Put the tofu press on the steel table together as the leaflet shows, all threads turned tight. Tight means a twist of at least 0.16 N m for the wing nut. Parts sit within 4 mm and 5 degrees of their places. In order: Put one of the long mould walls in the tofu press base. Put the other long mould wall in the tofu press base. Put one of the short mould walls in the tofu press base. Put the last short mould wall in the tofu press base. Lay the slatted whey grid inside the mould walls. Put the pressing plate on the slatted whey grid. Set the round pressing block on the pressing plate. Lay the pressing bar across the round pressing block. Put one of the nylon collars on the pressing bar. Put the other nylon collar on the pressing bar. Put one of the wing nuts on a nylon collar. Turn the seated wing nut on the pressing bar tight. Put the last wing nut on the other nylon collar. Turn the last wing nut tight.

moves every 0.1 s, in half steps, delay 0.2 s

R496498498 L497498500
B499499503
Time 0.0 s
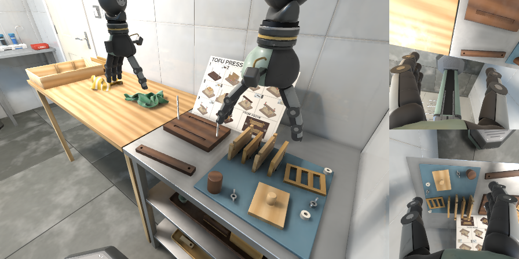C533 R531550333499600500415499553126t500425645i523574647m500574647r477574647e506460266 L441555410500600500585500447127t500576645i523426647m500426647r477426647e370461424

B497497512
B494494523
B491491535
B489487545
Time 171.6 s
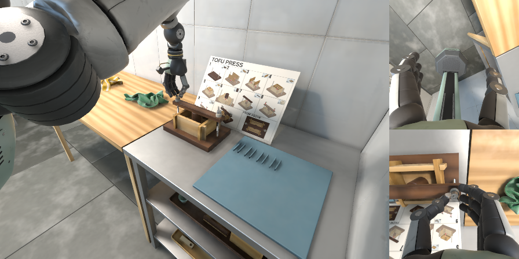C533 R480580443500600500422500563020t500481645i523517647m500518647r477517647e497483373 L374573396500600500597500522127t500576645i523426647m500426647r477426647e314478355

R496498495500510500500
Rt500501500
Rm500496499
Rt500502500m500496499
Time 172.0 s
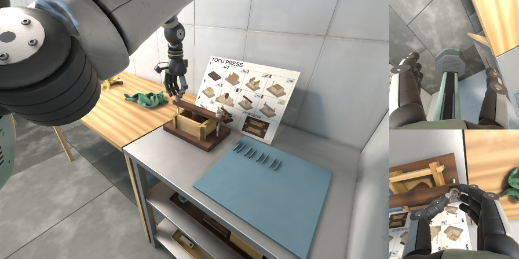C533 R480580443500600500431500572021t500480645i523517647m500519647r477517647e498484373 L374573396500600500597500522127t500576645i523426647m500426647r477426647e314478355

Ri500501500r500501500
R498498494500500500500
R496498495500496500500t500501500i500502500m500497499r500502500
R496498495500492500500t500499499i500502500m500498499r500502500
R496496495500486500500t500500499i500501500m500497499r500501500
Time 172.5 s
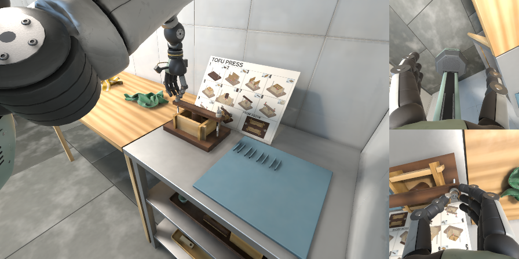C533 R480580443500600500430500572021t500480645i523517647m500519647r477517647e498483373 L374573396500600500597500522127t500576645i523426647m500426647r477426647e314478355

R496488495500482500500t500497499i500503500m500500499r500503500
R499476496500480500500t500498500i500501500m500499499r500501500
R499460496502484499500t500495500i500504500m500504499r500504500
R497450497502488499500t500498500i500501500m500503500r500501500
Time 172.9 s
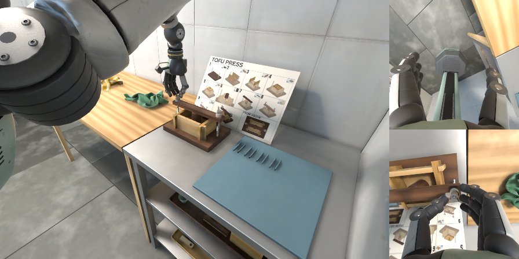C533 R480579443500600499423500564021t500479645i523519647m500518647r477519647e497483373 L374573396500600500597500522127t500576645i523426647m500426647r477426647e314478355

R497444497500492500500t500496500i500504500m500507501r500505500
R499440498t500499500i500501500m500503501r500502500
R499438498t500496500i500505500m500506500r500505500e483480498
R499438498t500499500i500502500m500502500r500501500e482482499
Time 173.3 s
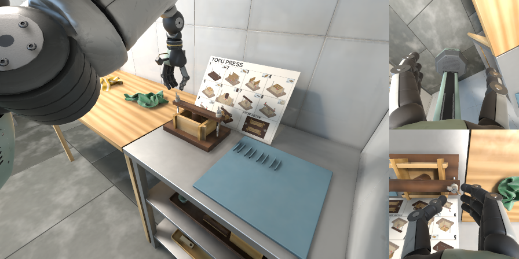C533 R480570442500600500417500556028t500476645i523522647m500521646r477522647e496477371 L374572396500600500597500522127t500576645i523426647m500426647r477426647e314478355

R500444497t500495500i500505500m500505500r500504500
R499452496t500498500i500501500m500501500r500501500
R497464497t500495500i500504500m500504500r500504500
R497476497t500496500i500504500m500504500r500504500
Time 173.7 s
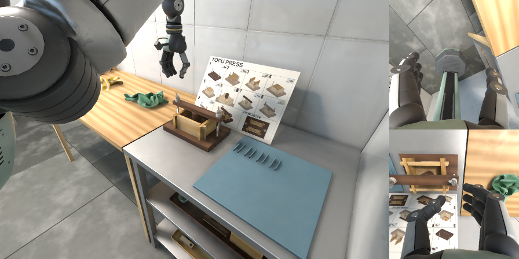C533 R480557443500600500417500556034t500473645i523526647m500525647r477525647e494473369 L374573396500600500597500522127t500576645i523426647m500426647r477426647e314478355

hold
hold
hold
hold
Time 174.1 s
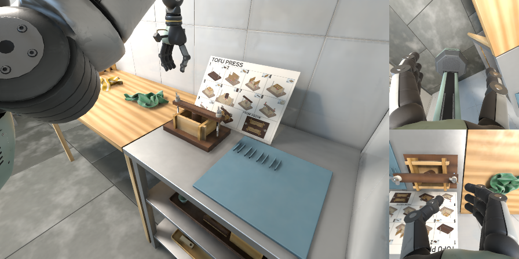C533 R480552443500600500417500556042t500469645i523529647m500529647r477529647e492470368 L374573396500600500597500522127t500576645i523426647m500426647r477426647e314478355

hold
hold
hold
hold
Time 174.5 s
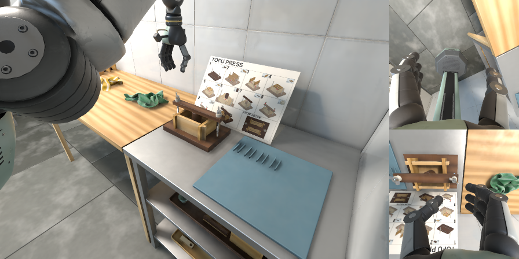C533 R480552443500600500417500556045t500468645i523531647m500530647r477530647e492470368 L374573396500600500597500522127t500576645i523426647m500426647r477426647e314478355

hold
hold
hold
